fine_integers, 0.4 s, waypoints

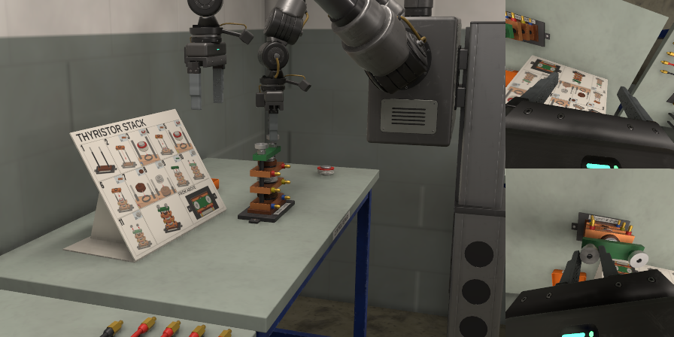R 413 -45 197, 0 1 -100, -36 93 1, 33. L 449 310 328, 0 0 -100, 0 100 0, 110. Base. Camera -77 1574 487, 31 -92 -22, -95 -32 0
41325,-4534,19704,5731,-30888,-114,3292,44949,31033,32806,-2,-31404,-5,11000,0,0,0

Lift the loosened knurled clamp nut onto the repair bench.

41343,-4988,22553,4486,-31092,-38,2411,44898,31115,32797,0,-31408,7,11000,11,0,0
